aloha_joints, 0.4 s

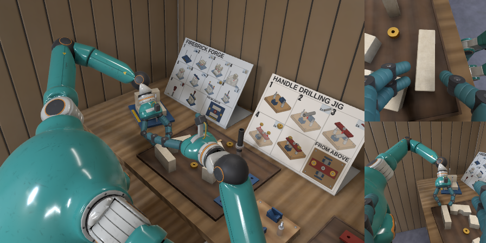R joints 54 65 20 139 128 -57 82, 301 -92 363, 1 99 -14, 100 -2 -1, 126, tips 0 -75 146, 12 74 147, -12 74 147. L joints 134 99 -119 125 -46 46 -155, 399 197 95, -1 -61 -79, -100 3 -1, 39, tips 0 28 146, 12 -28 147, -12 -28 147. Torso joints 399. Base. Camera -75 -728 895, 43 70 -57, 85 -53 0
[2.336, 1.736, -2.085, 2.185, -0.805, 0.807, -2.710, 0.31, 0.000, 0.028, 0.146, 0.012, -0.028, 0.147, -0.012, -0.028, 0.147, 0.942, 1.126, 0.343, 2.428, 2.241, -0.998, 1.429, 1.00, 0.000, -0.075, 0.146, 0.012, 0.074, 0.147, -0.012, 0.074, 0.147, 0.399, 0.000, 0.000, 0.000]

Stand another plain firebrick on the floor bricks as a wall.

[2.249, 1.660, -2.099, 2.198, -0.833, 0.677, -2.710, 0.25, 0.000, 0.024, 0.146, 0.012, -0.023, 0.147, -0.012, -0.024, 0.147, 0.942, 1.126, 0.342, 2.429, 2.241, -0.998, 1.429, 1.00, 0.000, -0.075, 0.146, 0.012, 0.074, 0.147, -0.012, 0.074, 0.147, 0.399, 0.000, 0.000, 0.000]
